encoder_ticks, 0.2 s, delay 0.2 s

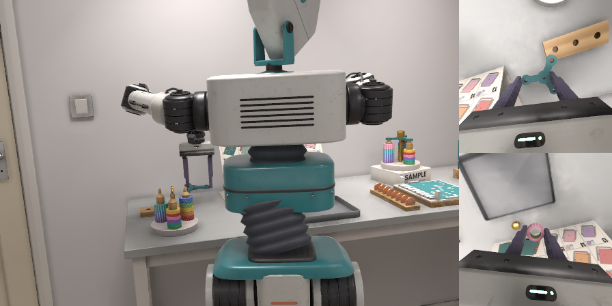R joints 95 11 -104 69 -81 79 64, 536 -44 113, 0 0 -100, 12 99 0, 45. L joints 97 40 -115 76 -79 72 39, 548 287 78, 0 0 -100, -11 99 0, 76. Torso joints 380. Base. Camera -1095 27 509, 98 8 -19, 7 -100 -5
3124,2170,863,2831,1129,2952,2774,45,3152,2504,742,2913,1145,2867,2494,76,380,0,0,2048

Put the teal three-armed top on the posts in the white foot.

3124,2168,863,2831,1129,2952,2776,30,3153,2507,741,2915,1145,2867,2493,62,380,0,0,2098
